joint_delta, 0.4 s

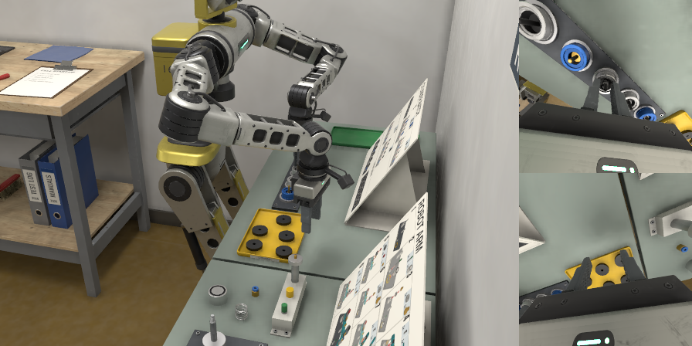R joints 104 80 -122 115 -96 72 -132, 353 -371 93, 0 0 -100, -23 -97 0, 52. L joints 68 13 -98 114 65 -88 131, 272 -16 46, 0 0 -100, 45 -89 0, 20. Torso joints 434. Base. Camera 476 -1458 821, -19 85 -48, 98 21 -1

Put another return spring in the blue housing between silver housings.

R499499499499499498500500 L507502503506507498502506 T501 B500500500
